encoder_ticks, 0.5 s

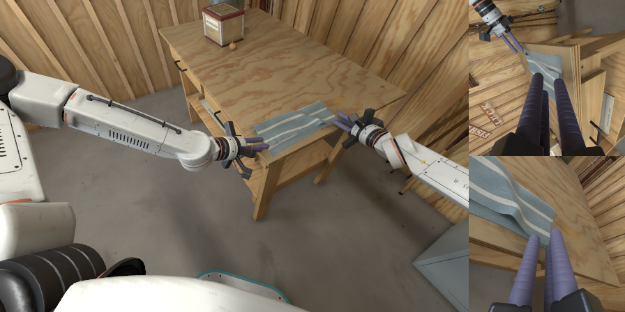R joints 71 61 92 98 35 11 -50, 780 -219 831, 80 50 -34, 29 18 94, 22. L joints 116 52 43 135 -14 34 5, 558 42 855, 63 -63 -45, -32 32 -89, 21. Torso joints 619. Camera 127 18 1368, 57 15 -80, 26 -97 0
2856,2743,3097,3168,2443,2174,1480,22,3362,2643,2536,3582,1892,2436,2100,21,619

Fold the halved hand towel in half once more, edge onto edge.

2949,2800,3019,3219,2510,2166,1458,22,3529,2538,2470,3532,2205,2330,2154,21,619
